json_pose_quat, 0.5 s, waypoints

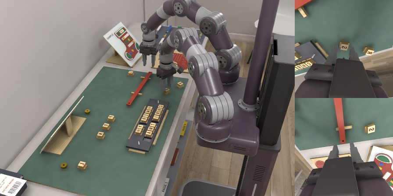R 487 -376 88, 1 0 -100, 100 2 1, 39. L 348 -232 53, -2 0 -100, -55 -83 1, 39. Base. Camera 21 1082 991, 25 -76 -60, -95 -30 -2
{"right": {"position": [0.487, -0.376, 0.088], "rotation": [0.004, 0.699, 0.715, 0.002], "gripper": 0.039}, "left": {"position": [0.348, -0.232, 0.053], "rotation": [0.003, 0.958, -0.288, -0.007], "gripper": 0.039}, "base": [0.000, 0.000, 0.000]}

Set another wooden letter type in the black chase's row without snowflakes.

{"left": {"position": [0.348, -0.232, 0.035], "rotation": [0.004, 0.958, -0.288, -0.006]}, "base": [0.000, 0.000, -0.001]}
